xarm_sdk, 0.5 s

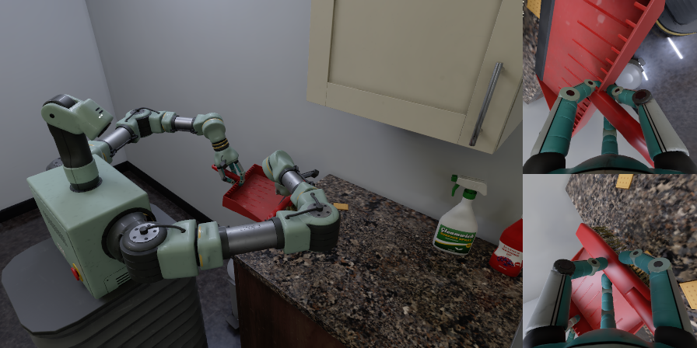R 626 -133 115, 59 19 -79, -75 -24 -62, 25, tips 0 -12 141, 22 11 145, -24 8 146. L 550 94 89, 11 -32 -94, -96 19 -18, 1, tips 0 3 145, 13 -8 146, -6 -4 145. Camera -151 -753 810, 60 60 -53, 70 -71 -2
right.set_servo_cartesian([626.5, -133.0, 115.0, -141.7, -0.1, -72.1])
right.set_gripper_position(150)
right.move_thumb(0.0, -11.9, 141.3)
right.move_index(21.8, 10.9, 145.4)
right.move_middle(-24.2, 7.8, 145.7)
left.set_servo_cartesian([550.0, 94.5, 89.0, -169.1, -16.4, -104.3])
left.set_gripper_position(6)
left.move_thumb(0.0, 3.1, 145.3)
left.move_index(12.7, -8.2, 146.3)
left.move_middle(-6.1, -3.9, 145.4)

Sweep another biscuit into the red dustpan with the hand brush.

right.set_servo_cartesian([723.6, -226.4, 101.0, -141.7, -0.2, -75.3])
right.set_gripper_position(65)
right.move_thumb(0.0, -12.6, 141.6)
right.move_index(7.1, 4.1, 139.0)
right.move_middle(-7.0, 4.0, 138.8)
left.set_servo_cartesian([596.8, 71.2, 93.4, -168.1, -18.0, -98.0])
left.set_gripper_position(245)
left.move_thumb(0.0, -27.1, 121.4)
left.move_index(-24.6, 16.1, 107.8)
left.move_middle(25.9, 16.1, 116.4)
